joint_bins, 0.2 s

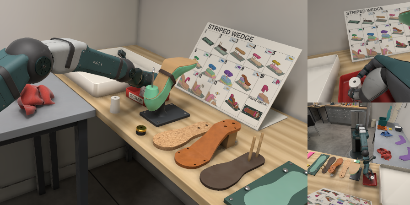R joints 0 61 53 7 62, 911 44 849, 53 54 -66, 71 -70 0, 15, tips 16 24 124, 15 65 126, 7 45 63. Torso joints 474. Camera -38 -565 1326, 77 46 -44, 54 -84 8

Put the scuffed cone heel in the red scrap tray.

128 128 128 128 128 4 126 115 131 126 141 133 128 128 128 128
